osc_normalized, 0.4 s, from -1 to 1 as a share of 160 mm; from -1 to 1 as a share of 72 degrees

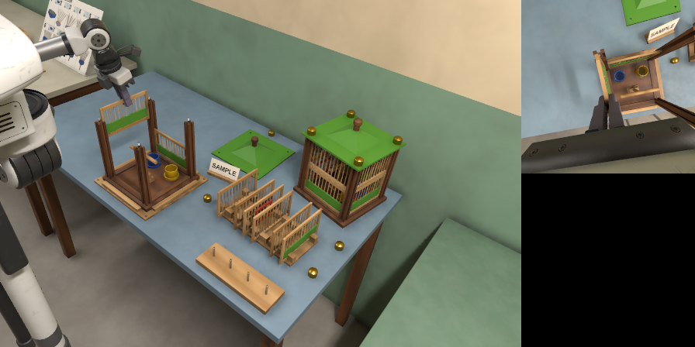R 637 248 259, 26 -1 -97, 0 -100 1, 5. Base. Camera 13 -725 889, 63 46 -63, 63 -77 7

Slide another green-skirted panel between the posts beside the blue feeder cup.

[0.003, 0.001, -0.469, 0.006, -0.003, 0.000, 1.00, 0.000, 0.000, 0.000]
